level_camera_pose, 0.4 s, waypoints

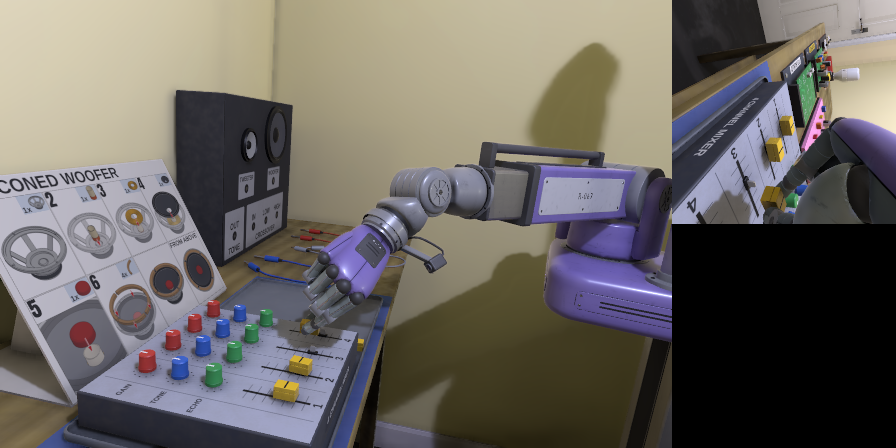R -12 245 523, -64 76 11, -18 -1 -98, 0, tips 15 38 122, 16 61 122, 7 32 70, -8 29 64, -17 31 57. Camera 332, 2 22 98, 100 -7 0
R497561381436576511482499402000t500500500i500500500m500500500r500500500l500500500

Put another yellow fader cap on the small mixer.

R498563378437577513478499403000t503517493i503482494r500500499l501500501
